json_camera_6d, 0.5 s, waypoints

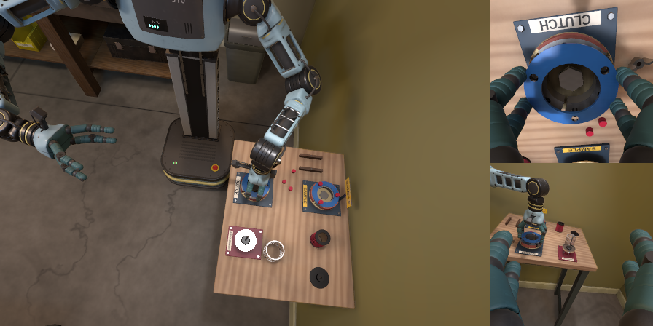R -364 -26 645, 96 29 3, -19 70 -69, 112, tips 19 -66 131, 19 66 131, -19 66 131, -19 -66 131. L 39 71 911, -8 44 89, 23 -87 45, 85, tips 19 50 132, 19 -51 132, -19 -51 132, -19 50 132. Base. Camera 906, 9 -43 -90
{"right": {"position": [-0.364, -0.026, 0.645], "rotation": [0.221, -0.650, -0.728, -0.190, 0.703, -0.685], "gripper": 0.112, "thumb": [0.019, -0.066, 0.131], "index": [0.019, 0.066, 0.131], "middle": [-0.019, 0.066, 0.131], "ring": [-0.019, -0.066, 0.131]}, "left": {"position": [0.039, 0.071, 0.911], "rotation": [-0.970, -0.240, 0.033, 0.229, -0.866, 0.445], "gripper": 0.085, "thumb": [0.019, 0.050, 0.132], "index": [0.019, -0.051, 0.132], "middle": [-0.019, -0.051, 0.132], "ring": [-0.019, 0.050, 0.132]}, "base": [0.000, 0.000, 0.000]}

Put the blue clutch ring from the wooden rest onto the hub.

{"right": {"position": [-0.364, -0.026, 0.645], "rotation": [0.221, -0.650, -0.727, -0.190, 0.702, -0.686], "gripper": 0.112, "thumb": [0.019, -0.066, 0.131], "index": [0.019, 0.066, 0.131], "middle": [-0.019, 0.066, 0.131], "ring": [-0.019, -0.066, 0.131]}, "left": {"position": [0.038, 0.073, 0.918], "rotation": [-0.970, -0.240, 0.033, 0.229, -0.866, 0.446], "gripper": 0.070, "thumb": [0.019, 0.044, 0.132], "index": [0.019, -0.040, 0.133], "middle": [-0.018, -0.041, 0.133], "ring": [-0.019, 0.039, 0.133]}, "base": [0.000, 0.000, 0.000]}
